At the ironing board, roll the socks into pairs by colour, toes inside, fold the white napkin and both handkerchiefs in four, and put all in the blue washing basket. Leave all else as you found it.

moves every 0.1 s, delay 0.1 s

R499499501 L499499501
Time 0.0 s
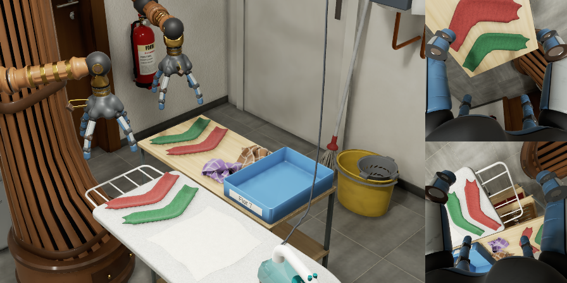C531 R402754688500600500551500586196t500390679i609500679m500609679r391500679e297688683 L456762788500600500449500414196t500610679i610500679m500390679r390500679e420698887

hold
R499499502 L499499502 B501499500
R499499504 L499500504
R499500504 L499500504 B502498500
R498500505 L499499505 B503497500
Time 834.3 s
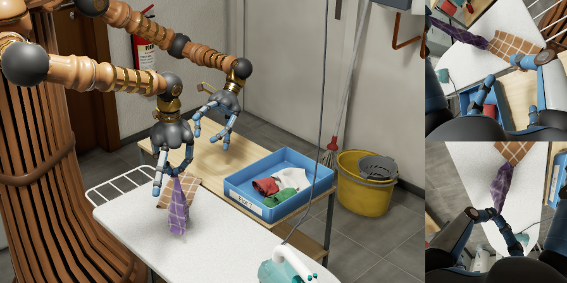C531 R463742626501600499595499469000t500488680i646500657m500506675r354500657e385629571 L489762703456563436417500556045t500550679i639500661m500485679r360500660e457727832

R503487529501503500500 L499500503497500502500
R503488528500503500500 L499500503497500502500
R502491526500502500500 L499500502497500502500
R502492523500502500500 L499500501498500501500
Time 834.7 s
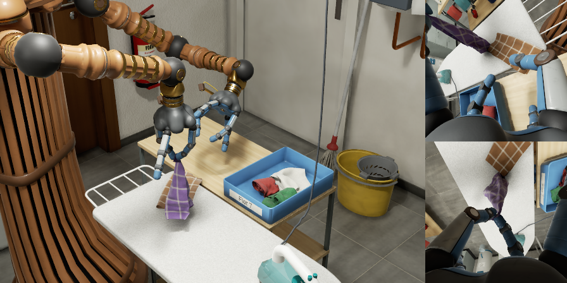C531 R465737639500600499594499465000t500488679i646500657m500506675r354500657e391627575 L489762705454559433417500556045t500550679i639500661m500485679r360500660e454730832

R501495516e512498508 L498499501499500501500
R500497510501501500500e508498506 L498499500499500501500
Re504501502
hold
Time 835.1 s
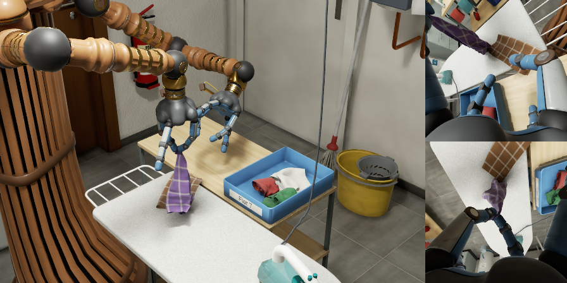C531 R465736644500600500593500463000t500488679i646500657m500506675r354500657e394625578 L489762705454557432417500556045t500550679i639500661m500485679r360500660e453731832

hold
R498500500
hold
hold
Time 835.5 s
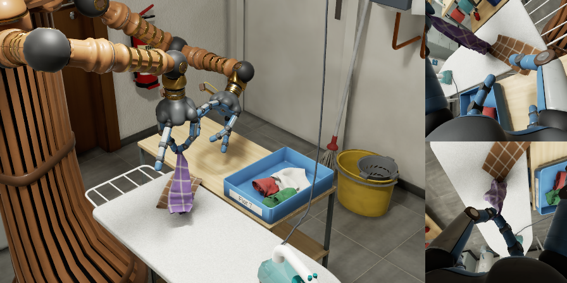C531 R465736644500600500593500463000t500488679i646500657m500506675r354500657e394625578 L489762704454557432417500556045t500550679i639500661m500485679r360500660e453731831

hold
hold
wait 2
R499499500
hold
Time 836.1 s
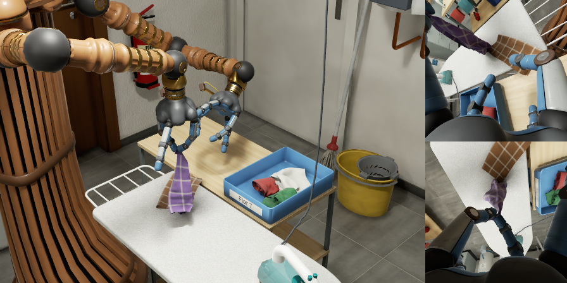C531 R465736644500600500593500463000t500488679i646500657m500506675r354500657e394625578 L489762705454557432417500556045t500550679i639500661m500485679r360500660e453731832

hold
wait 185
R499499500500498500500
R501499499500496500500
R503500499500493500500
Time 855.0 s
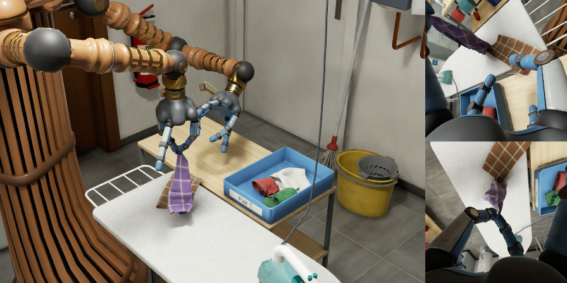C531 R466736644500600500594500466000t500489679i646500657m500506675r354500657e395626578 L489762705454557432417500556045t500550679i639500661m500485679r360500660e453731832

R504500500500489500500
R505500500500486500500
R506500501499485500500
R506500502499484500500e508505503
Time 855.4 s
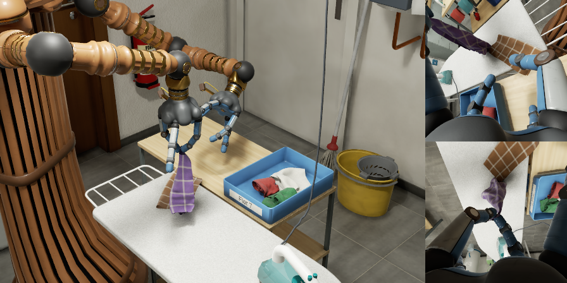C531 R468736643500600500599500486000t500489679i646500657m500506675r354500657e396628578 L489762704454557432417500556045t500550679i639500661m500485679r360500660e453731832

R506500503500484499500e507505503
R505500503500484499500e506507502
R505500504500484500500e507508502
R505500505500484500500e509507504
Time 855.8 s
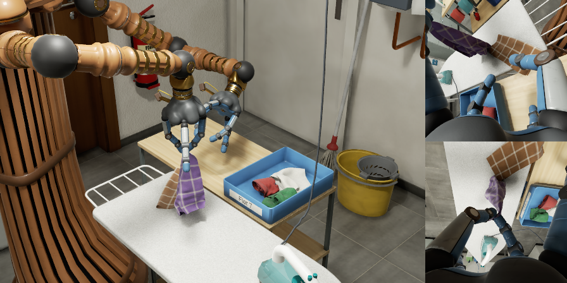C531 R471737645500600500599500511000t500489679i646500657m500506675r354500657e399630579 L489762705454557432417500556045t500550679i639500661m500485679r360500660e453731832

R505500506500484500500e509506504
R505500507500484500500e509507504
R505500509500484500500e510507505
R504500510500484499500e511506507
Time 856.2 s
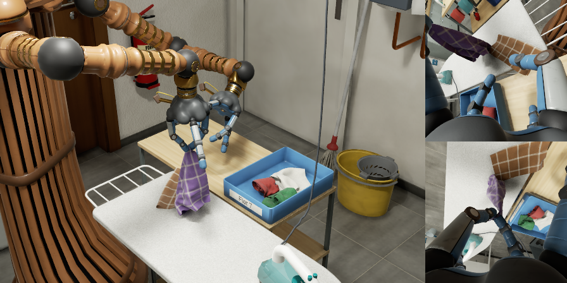C531 R474737648500600500593500536000t500489679i646500657m500506675r354500657e402632580 L489762705454557432417500556045t500550679i639500661m500485679r360500660e453731832

R504500511500484499500
R504500512500484500500
R504501512500484500500
R502501512500484500500
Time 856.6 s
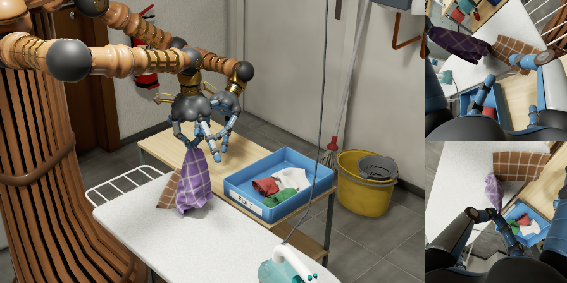C531 R477737653500600500581500558000t500489679i646500657m500506675r354500657e406635583 L489762705454557432417500556045t500550679i639500661m500485679r360500660e454731832

R500501512500484500500e510504507
R498500513500484499500
R496500514500484499500
R495501514500486500500
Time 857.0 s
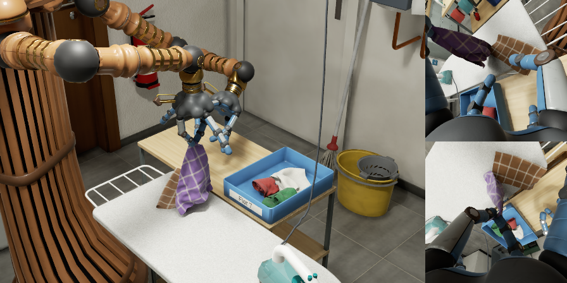C531 R477738659501600500564500577000t500489679i646500657m500506675r354500657e409636585 L489762705454557432417500556045t500550679i639500661m500485679r360500660e453731832

R495501512500488500500
R496500508500492500500
R497499505500495500500
R497499503
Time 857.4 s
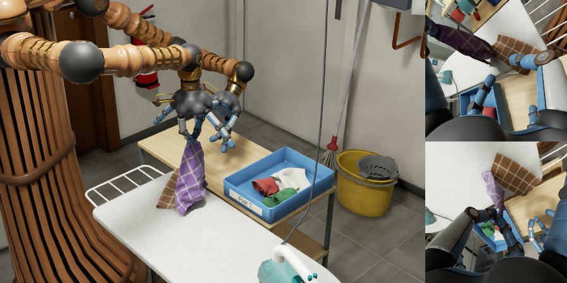C531 R476738663500600500553500585000t500489679i646500657m500506675r354500657e411637587 L489762705454557432417500556045t500550679i639500661m500485679r360500660e453731832

hold
hold
hold
hold
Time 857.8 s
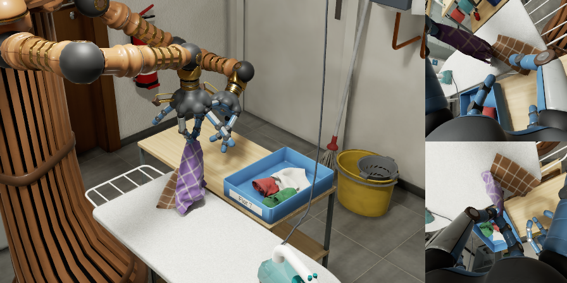C531 R475738664500600500553500585000t500489679i646500657m500506675r354500657e412637587 L489762705454557432417500556045t500550679i639500661m500485679r360500660e453731832

R499500499
R498500498
hold
hold
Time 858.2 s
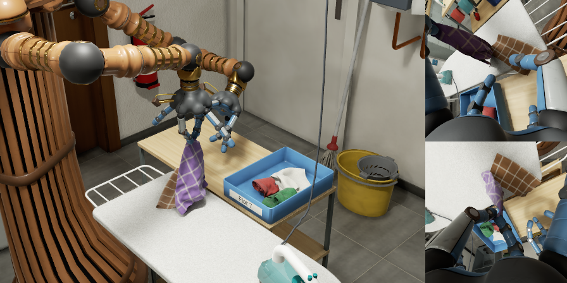C531 R475739663500600500553500585000t500489679i646500657m500506675r354500657e411637586 L489762705454557432417500556045t500550679i639500661m500485679r360500660e453731832

hold
hold
Lt500493500m500494500
Lt500489501r508500506
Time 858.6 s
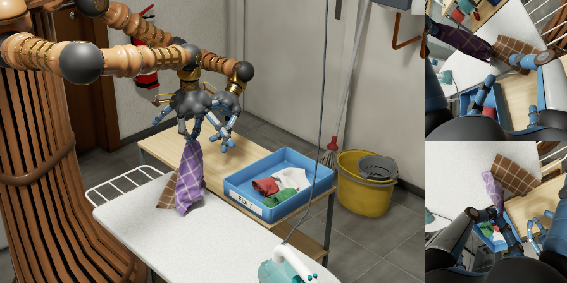C531 R475739663500600500553500585000t500489679i646500657m500506675r354500657e411637586 L489762705454557432417500556044t500548679i639500661m500485678r360500660e453731832

Lt500489501m500494500r512500508
Lt500491500m500494500r513500508
Lm500493500r513500508
Lm500494501r514500507
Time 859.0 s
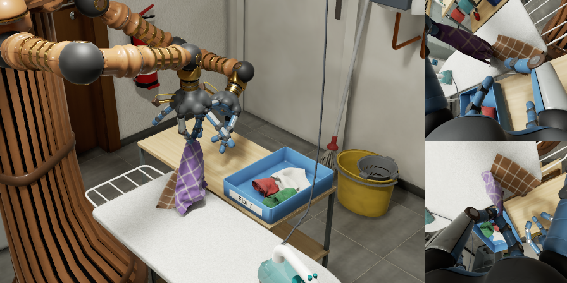C531 R475739663500600500553500585000t500489679i646500657m500506675r354500657e411637586 L489762705454557432417500556039t500536679i639500661m500477678r373500669e453731832

Lm500496501r514500507
Lr514500506
Lr514500505
Lr514500505
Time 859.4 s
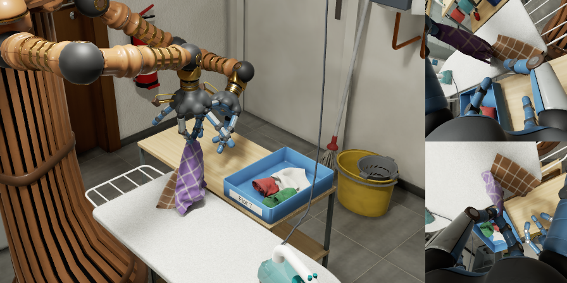C531 R475739663500600500553500585000t500489679i646500657m500506675r354500657e411637586 L489762705454557432417500556042t500535679i639500661m500473679r390500677e453731832

Lr515500504
Lr515500504
Lr515500503
Lr515500502
